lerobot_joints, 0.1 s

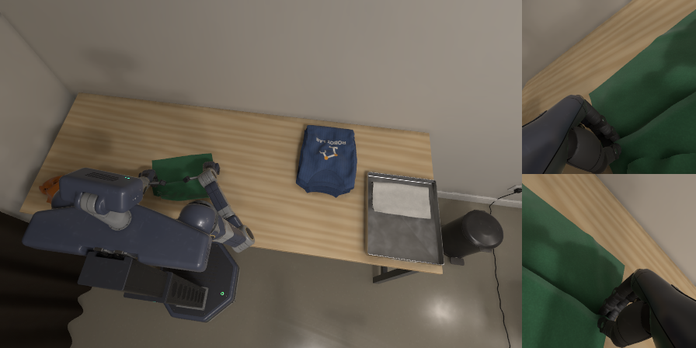R joints 64 22 -98 100 7 -63 24, 448 -92 19, 0 0 -100, 96 27 0, 0, tips 15 34 124, 21 49 125, 4 49 125, -12 47 122, -28 49 109. L joints 9 -19 -18 114 -21 -62 26, 373 177 17, 0 0 -100, -96 -27 0, 0, tips 16 -34 124, 21 -48 125, 4 -48 124, -13 -47 122, -28 -49 109. Torso joints 650. Base. Camera -171 -457 1460, 42 7 -91, 13 -99 -1
{"right_j1.pos": 64.0, "right_j2.pos": 21.7, "right_j3.pos": -97.9, "right_j4.pos": 100.5, "right_j5.pos": 7.1, "right_j6.pos": -62.9, "right_j7.pos": 24.3, "right_grip.pos": 0, "right_thumb_x.pos": 15.2, "right_thumb_y.pos": 34.5, "right_thumb_z.pos": 123.6, "right_index_x.pos": 20.6, "right_index_y.pos": 49.1, "right_index_z.pos": 124.8, "right_middle_x.pos": 3.7, "right_middle_y.pos": 48.6, "right_middle_z.pos": 124.6, "right_ring_x.pos": -12.3, "right_ring_y.pos": 47.1, "right_ring_z.pos": 121.9, "right_little_x.pos": -28.1, "right_little_y.pos": 48.7, "right_little_z.pos": 109.5, "left_j1.pos": 8.8, "left_j2.pos": -18.8, "left_j3.pos": -17.9, "left_j4.pos": 114.2, "left_j5.pos": -21.2, "left_j6.pos": -62.5, "left_j7.pos": 26.2, "left_grip.pos": 0, "left_thumb_x.pos": 16.1, "left_thumb_y.pos": -33.7, "left_thumb_z.pos": 123.6, "left_index_x.pos": 21.0, "left_index_y.pos": -47.8, "left_index_z.pos": 124.8, "left_middle_x.pos": 4.4, "left_middle_y.pos": -48.0, "left_middle_z.pos": 124.1, "left_ring_x.pos": -12.9, "left_ring_y.pos": -47.2, "left_ring_z.pos": 121.7, "left_little_x.pos": -27.6, "left_little_y.pos": -49.2, "left_little_z.pos": 109.2, "t1.pos": 649.7, "forward.pos": 0.0, "left.pos": 0.0, "turn_left.pos": 0.0}

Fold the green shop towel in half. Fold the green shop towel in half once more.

{"right_j1.pos": 62.1, "right_j2.pos": 22.4, "right_j3.pos": -95.4, "right_j4.pos": 102.8, "right_j5.pos": 8.0, "right_j6.pos": -65.8, "right_j7.pos": 24.1, "right_grip.pos": 0, "right_thumb_x.pos": 16.4, "right_thumb_y.pos": 43.5, "right_thumb_z.pos": 121.1, "right_index_x.pos": 20.0, "right_index_y.pos": 43.0, "right_index_z.pos": 122.6, "right_middle_x.pos": 3.8, "right_middle_y.pos": 47.5, "right_middle_z.pos": 124.0, "right_ring_x.pos": -12.3, "right_ring_y.pos": 47.8, "right_ring_z.pos": 121.9, "right_little_x.pos": -28.0, "right_little_y.pos": 48.7, "right_little_z.pos": 109.5, "left_j1.pos": 8.6, "left_j2.pos": -17.8, "left_j3.pos": -18.4, "left_j4.pos": 116.9, "left_j5.pos": -20.9, "left_j6.pos": -66.0, "left_j7.pos": 25.5, "left_grip.pos": 0, "left_thumb_x.pos": 16.0, "left_thumb_y.pos": -42.5, "left_thumb_z.pos": 121.1, "left_index_x.pos": 20.3, "left_index_y.pos": -42.1, "left_index_z.pos": 122.6, "left_middle_x.pos": 4.5, "left_middle_y.pos": -46.6, "left_middle_z.pos": 123.4, "left_ring_x.pos": -12.8, "left_ring_y.pos": -48.0, "left_ring_z.pos": 121.7, "left_little_x.pos": -27.5, "left_little_y.pos": -49.5, "left_little_z.pos": 109.2, "t1.pos": 649.9, "forward.pos": 0.0, "left.pos": 0.0, "turn_left.pos": 0.0}
